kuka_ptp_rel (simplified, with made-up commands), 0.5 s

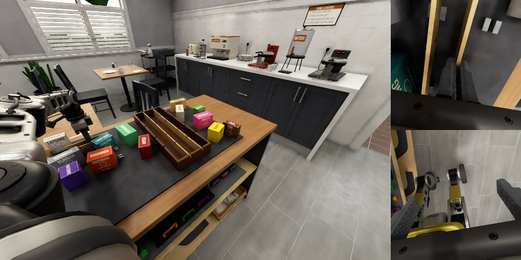R joints 118 55 -88 130 -61 98 -102, 291 -179 266, 0 0 -100, 0 -100 0, 110. L joints 71 84 -96 29 111 -76 109, 237 762 46, 0 0 -100, 25 97 0, 4. Torso joints 441. Base. Head 35 35. Camera 112 51 470, 66 47 -58, 58 -81 0

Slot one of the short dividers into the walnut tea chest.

R: PTP_REL {A1 -0.02, A2 -0.04, A3 -0.01, A4 -0.05, A5 -0.02, A6 0.00, A7 -0.02}
L: PTP_REL {A1 16.04, A2 4.22, A3 10.99, A4 7.36, A5 -22.93, A6 -15.23, A7 4.49}
L: GRIP(2.3)
